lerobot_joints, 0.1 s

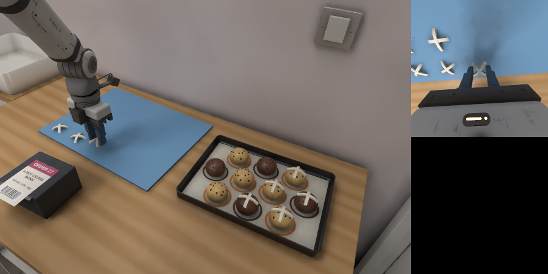R joints -21 43 102 0 35 22, 567 192 48, 0 0 -100, -2 -100 0, 29. Torso joints 556. Base. Camera 182 -363 558, 68 37 -63, 50 -86 4
{"j1.pos": -20.7, "j2.pos": 42.9, "j3.pos": 102.2, "j4.pos": 0.0, "j5.pos": 35.1, "j6.pos": 22.1, "grip.pos": 26, "t1.pos": 556.4, "forward.pos": 0.0, "left.pos": 0.0, "turn_left.pos": 0.0}

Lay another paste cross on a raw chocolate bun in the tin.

{"j1.pos": -16.9, "j2.pos": 39.9, "j3.pos": 101.3, "j4.pos": -0.1, "j5.pos": 39.1, "j6.pos": 22.9, "grip.pos": 23, "t1.pos": 556.3, "forward.pos": 0.0, "left.pos": 0.0, "turn_left.pos": 0.0}
